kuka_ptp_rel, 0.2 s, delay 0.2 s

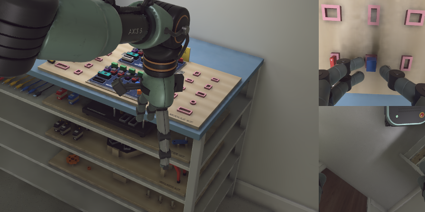R joints -24 88 132 72 -74 -46, 328 -369 1069, 0 0 -100, 0 100 0, 126, tips 0 -75 146, 12 74 147, -12 74 147. L joints -23 50 85 52 -64 41, 292 526 837, 0 0 -100, -71 -71 0, 20, tips 0 19 145, 12 -18 147, -12 -18 147. Torso joints 877. Base. Camera 127 -1007 1584, 26 79 -55, 96 -27 6

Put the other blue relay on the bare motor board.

L: PTP_REL {A1 1.01, A2 -1.45, A3 -1.59, A4 -1.00, A5 0.13, A6 -1.20}
L: GRIP(23.3)
